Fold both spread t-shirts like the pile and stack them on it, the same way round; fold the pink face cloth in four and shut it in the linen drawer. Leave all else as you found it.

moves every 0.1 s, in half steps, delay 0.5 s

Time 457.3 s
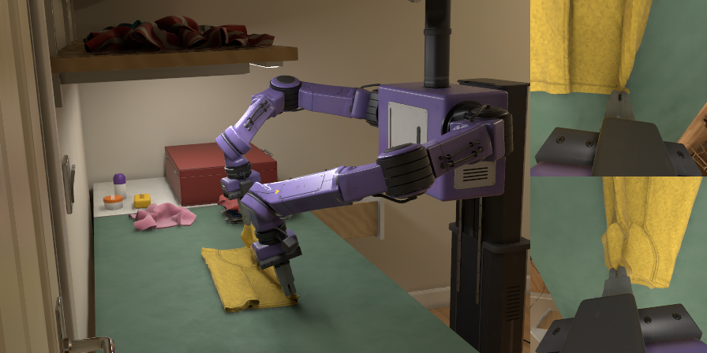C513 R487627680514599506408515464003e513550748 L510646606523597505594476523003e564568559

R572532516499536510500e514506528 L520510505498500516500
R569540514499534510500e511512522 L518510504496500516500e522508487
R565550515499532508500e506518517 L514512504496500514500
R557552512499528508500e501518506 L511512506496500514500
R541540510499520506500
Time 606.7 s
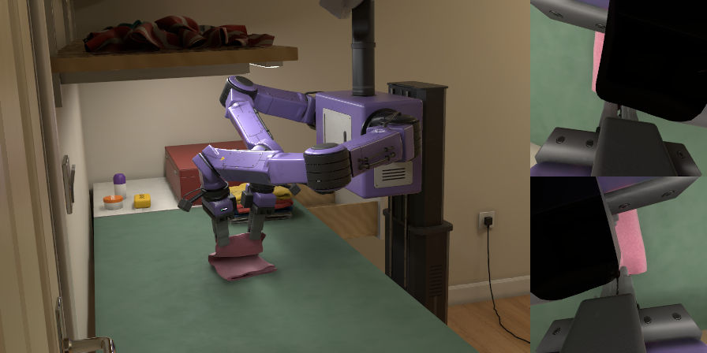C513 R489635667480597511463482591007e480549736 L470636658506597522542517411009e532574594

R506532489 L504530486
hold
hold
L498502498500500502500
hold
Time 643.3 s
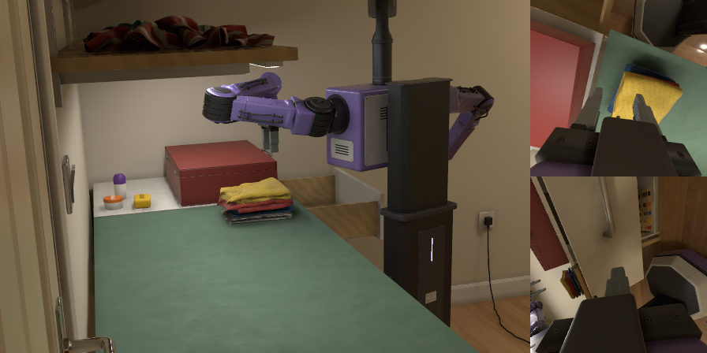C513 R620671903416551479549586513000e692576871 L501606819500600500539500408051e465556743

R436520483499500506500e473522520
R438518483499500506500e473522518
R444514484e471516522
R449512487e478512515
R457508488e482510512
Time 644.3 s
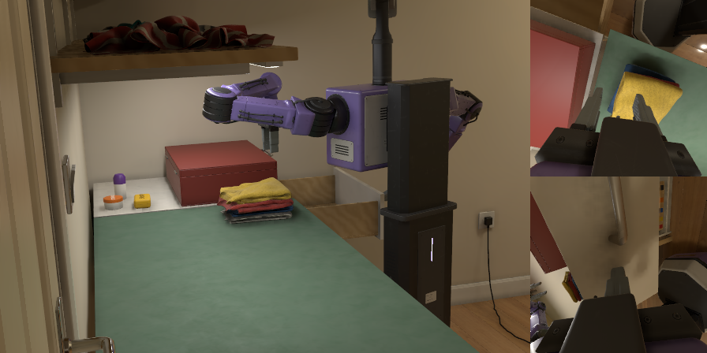C513 R603676899414545477544589511000e684581878 L501606819500600500539500408051e465556743

R477500493
R475500492
R475500492
R473500492
R469500492
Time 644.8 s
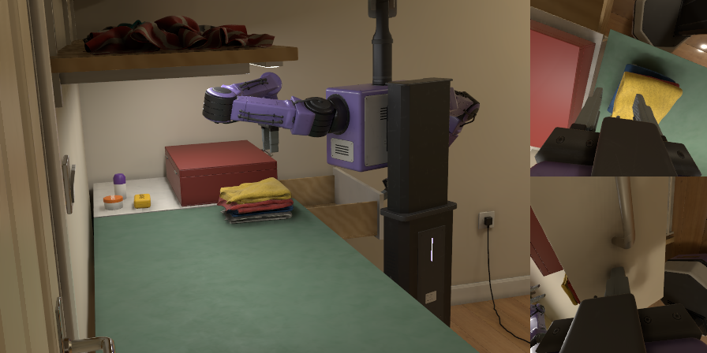C513 R598677897414545478544589511000e681582879 L501606819500600500539500408051e465556743

R465500489
R459500488
R455498488
R451498487
R448498485
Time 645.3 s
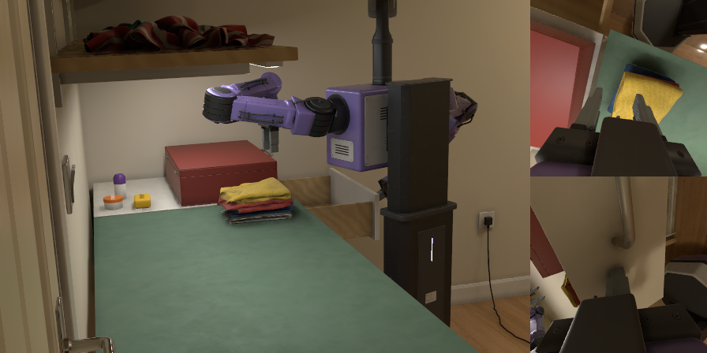C513 R594677896414546478544589511000e680582880 L501606819500600500539500408051e465556743

R444498484500500502500
R440498484
R438498483
R438498483
R438498483
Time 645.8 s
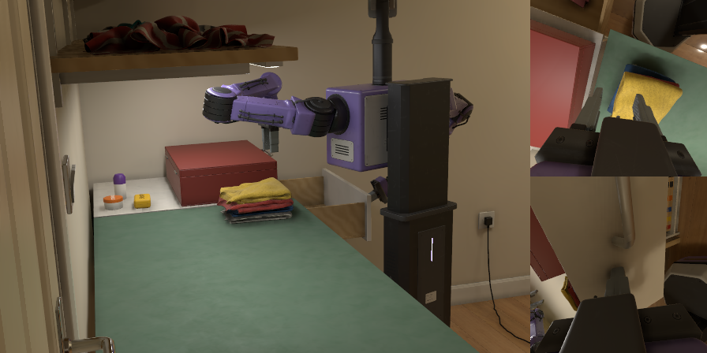C513 R584677894414546478544589511000e676584883 L501606819500600500539500408051e465556743

R438498483
R438498483
R438498483
R438498483
R438500483
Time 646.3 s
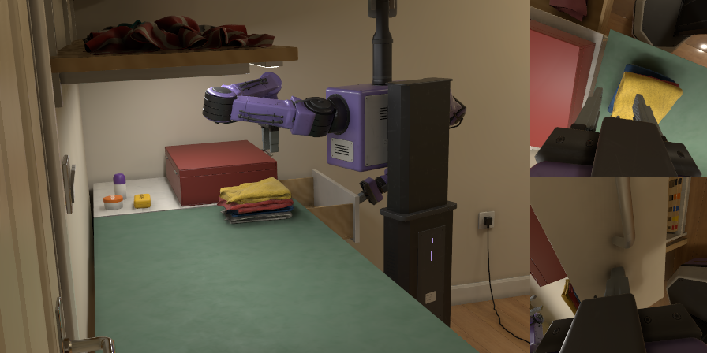C513 R574677891414545478544589511000e671586885 L501606819500600500539500408051e465556743

R440500484
R440500484
R440498484
R438500483
R438498483
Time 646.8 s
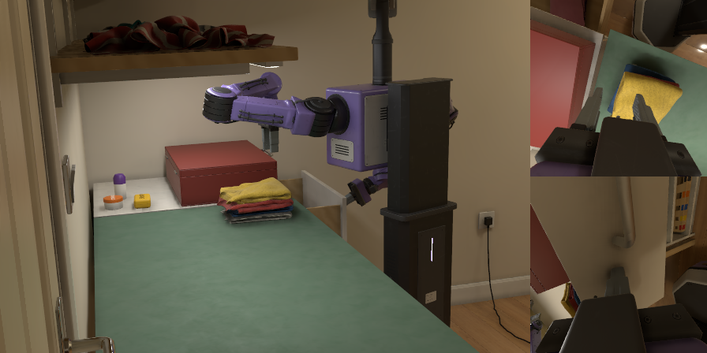C513 R561676888414545478544589511000e664589887 L501606819500600500539500408051e465556743

R438498483
R440498484
R440498484
R442498484
R444498484
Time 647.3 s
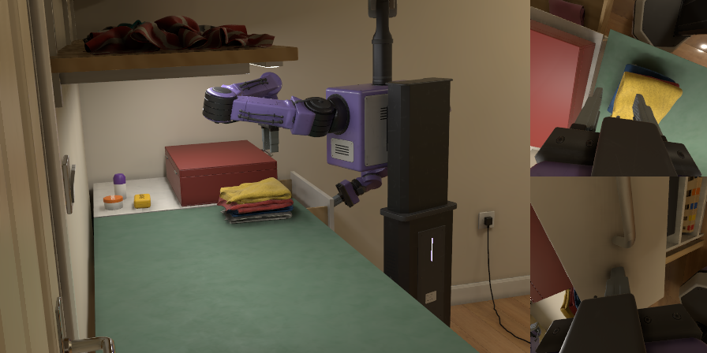C513 R549676885414545478544589511000e656592888 L501606819500600500539500408051e465556743

R446500484
R447500487
R449500487
R451500487
R453500487
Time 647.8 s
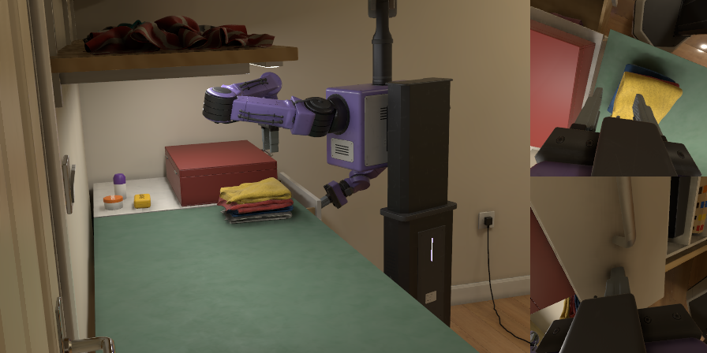C513 R538676882414545478544589511000e648595889 L501606819500600500539500408051e465556743

R457498488
R461498489
R463498489
R467498491
R469498492
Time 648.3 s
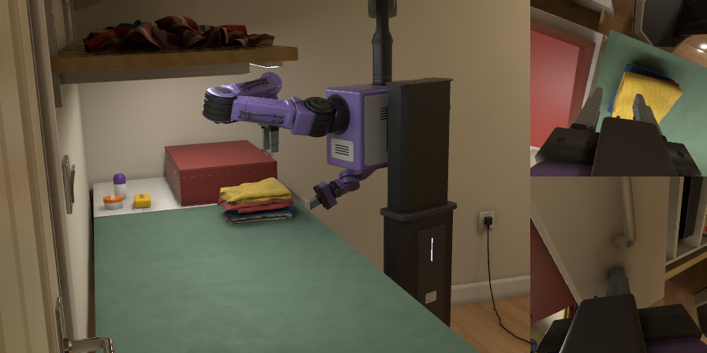C513 R528676879414545478544589511000e640597889 L501606819500600500539500408051e465556743

R473500492
R475500492
R479500493
R482500496
R484500496
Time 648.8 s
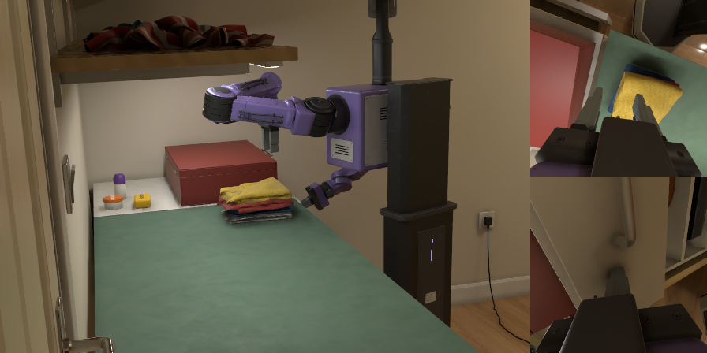C513 R520676877414545478544589511000e632599888 L501606819500600500539500408051e465556743

R488500496
hold
hold
hold
hold
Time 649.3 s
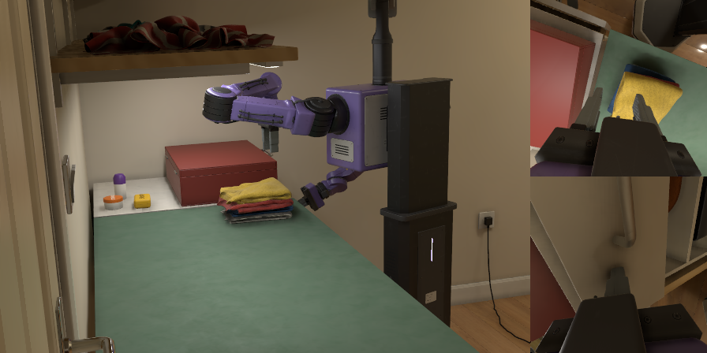C513 R516676876414545478544589511000e629600887 L501606819500600500539500408051e465556743

R494500497
R490500497
R486502496
R484502496
R484502496
R484502496
R482502496
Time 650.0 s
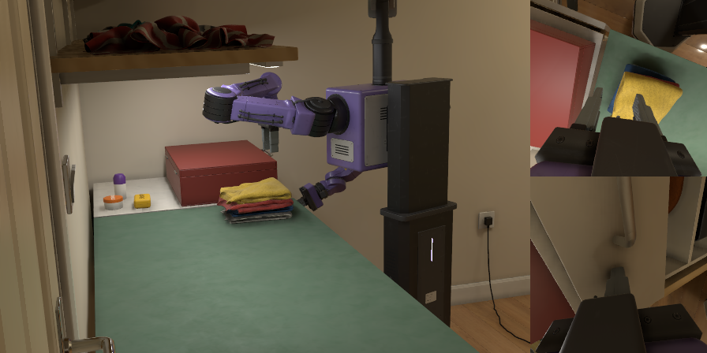C513 R515676876413545478544589511000e628600887 L501606819500600500539500408051e465556743

R482502496
R482502496
R484502496
R484500496500500498500
R484500496
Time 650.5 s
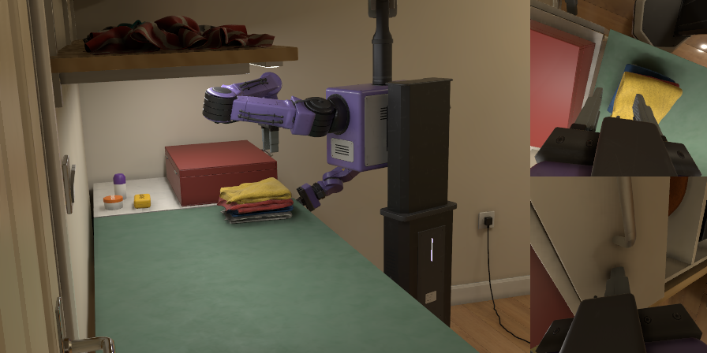C513 R511676875413545478543589511000e625601886 L501606819500600500539500408051e465556743

R482500496
R482500496
R482500496
R482500496
R500500500
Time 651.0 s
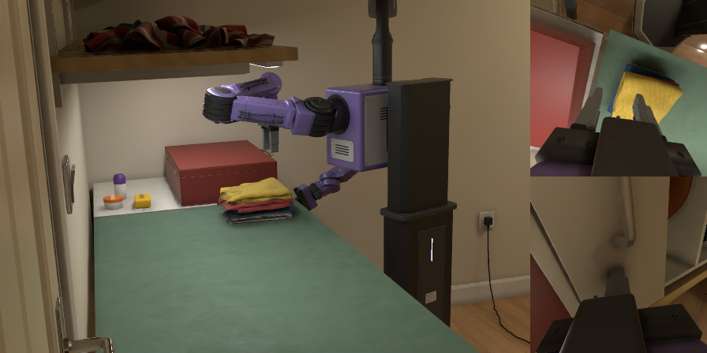C513 R509676874414545478544589511000e623601885 L501606819500600500539500408051e465556743

hold
hold
hold
hold
hold
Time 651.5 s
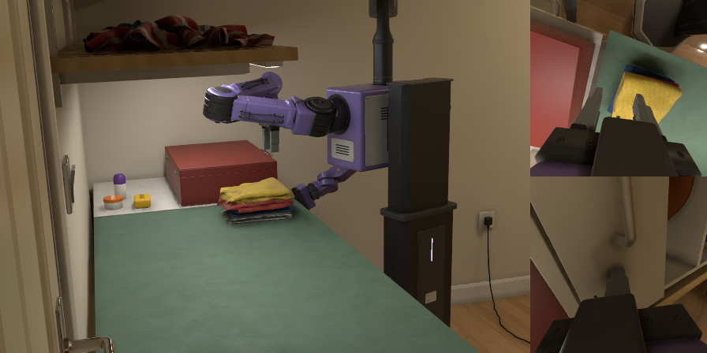C513 R507676874414546478544589511000e621601885 L501606819500600500539500408051e465556743

R518494504500500500510
R537488511500500498517
R550474515
R562474517500500498511
R565470513501500494500
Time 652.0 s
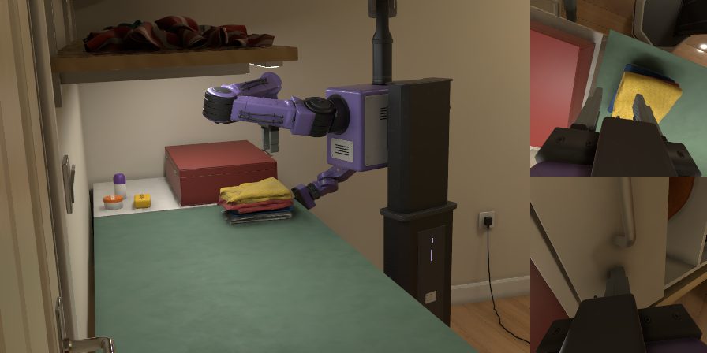C513 R507676874414545478544589511000e621601885 L501606819500600500539500408051e465556743

R563466509501500490512
R562460507504500486500
R562456505504498482512
R562450505505498480500
R560446504505498480512
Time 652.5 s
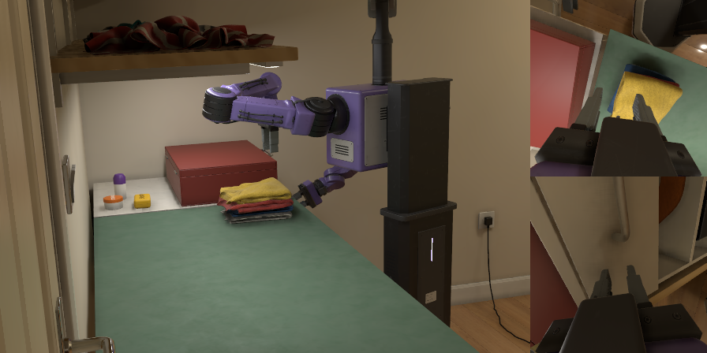C513 R517673876414547478545588511028e631596889 L501606819500600500539500408051e465556743

R558442502505500480500
R557438500505500480511
R553434497505500478500
R549432495505500478510
R545430494505500480500
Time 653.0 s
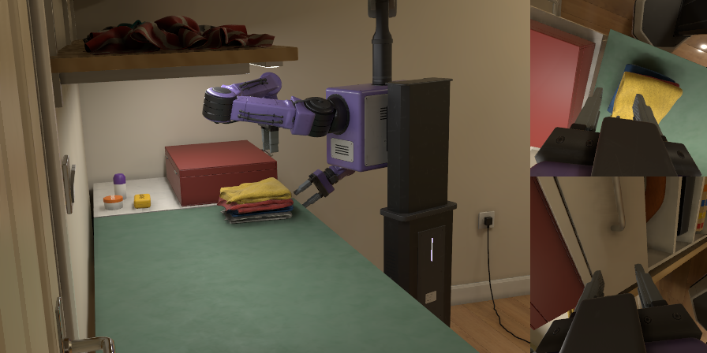C513 R529664877420556479555583514064e638580894 L501606819500600500539500408051e465556743

R542430492505500480509
R538432491504500482500
R532436490504500484500
R521454493502500488500
R510474497501500492500
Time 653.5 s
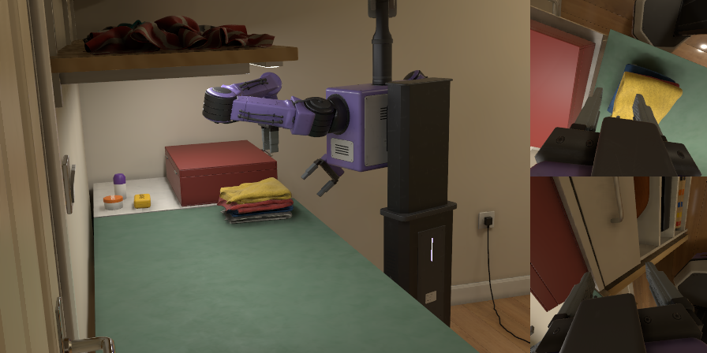C513 R538652877427566481564575516085e640562894 L501606819500600500539500408051e465556743

hold
R502498500
hold
hold
B499500500
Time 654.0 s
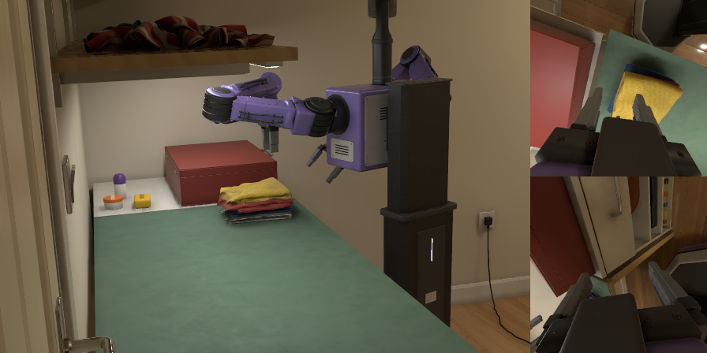C513 R544640875434573483571568518094e638539888 L501606819500600500539500408051e465556743

B493500500
B481500500
B467500500
B455500501
B446500501
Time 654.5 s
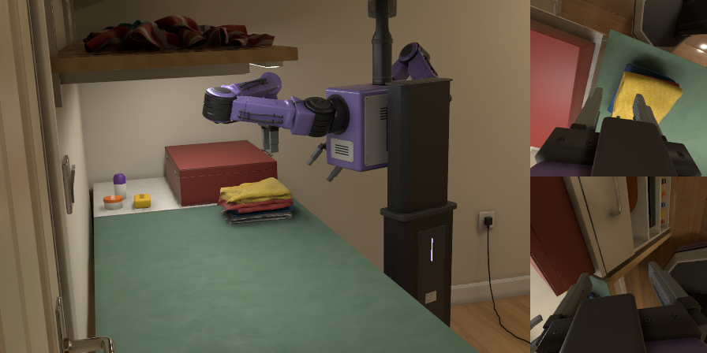C513 R545639875435574483572567518094e636536886 L501606819500600500539500408051e465556743

B439500501
B437500500
B438500500
B443500501
B450500501
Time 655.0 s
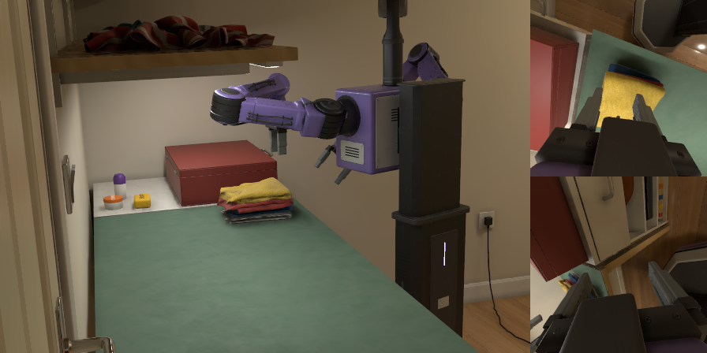C513 R553639862435574483572567518094e643536876 L509606806500600500539500408051e472556732

B461500500
B473500500
B487500500
hold
hold
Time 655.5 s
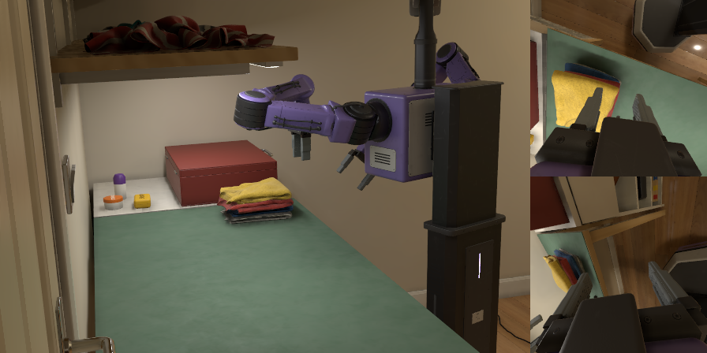C513 R572639833435574483572567519094e663536845 L528606776500600500539500408051e492556700

hold
hold
hold
hold
hold
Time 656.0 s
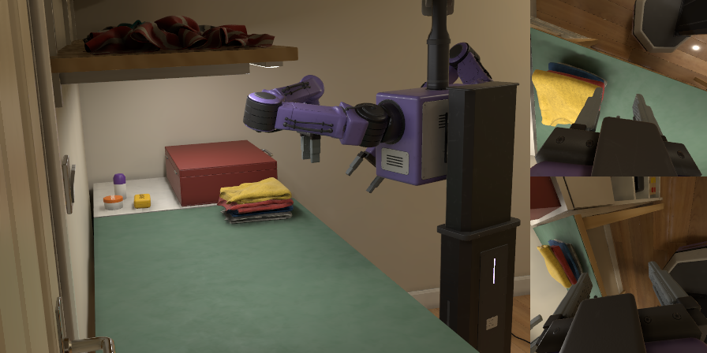C513 R576639827435574483572567518094e667536838 L532606771500600500539500408051e496556694

hold
hold
hold
hold
hold
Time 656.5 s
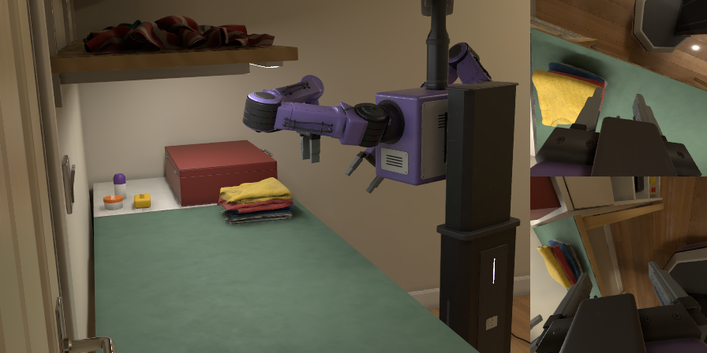C513 R576639827435574483572567518094e667536839 L532606771500600500539500408051e496556694

hold
hold
hold
hold
hold
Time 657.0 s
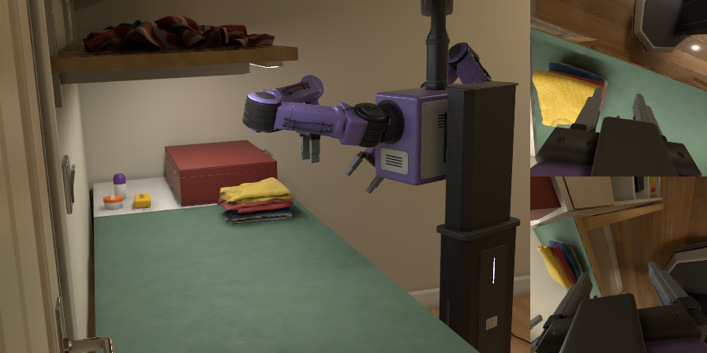C513 R576639827435574483572567518094e667536839 L532606771500600500539500408051e496556695

hold
hold
hold
hold
hold
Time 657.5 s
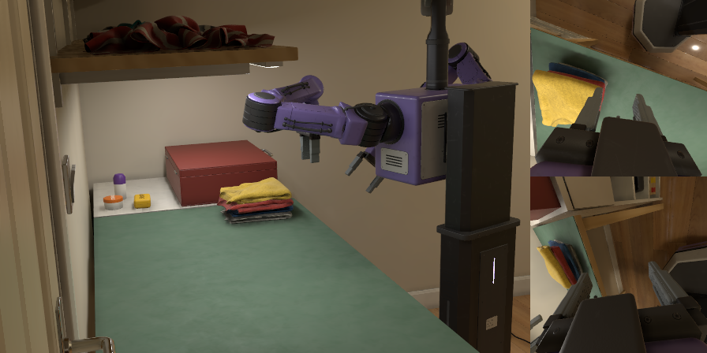C513 R576639827435574483572567518094e667536839 L532606771500600500539500408051e496556695

done
